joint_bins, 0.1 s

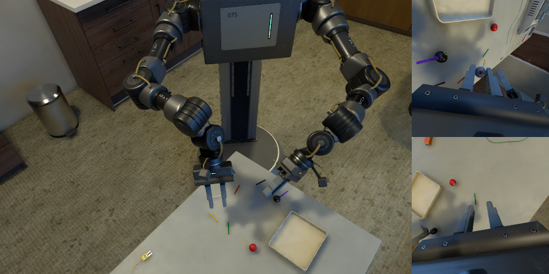R joints 81 22 -74 72 -74 -31 -49, 722 -172 94, 51 6 -86, 1 -100 -6, 28. L joints 69 17 -67 70 -47 -5 -21, 694 -14 85, 36 -71 -60, 36 -49 79, 22. Torso joints 673. Camera 1158 -176 868, -67 -2 -74, 5 100 -7

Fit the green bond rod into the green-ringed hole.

129 115 123 105 131 130 122 64 123 130 134 131 132 130 133 0 128
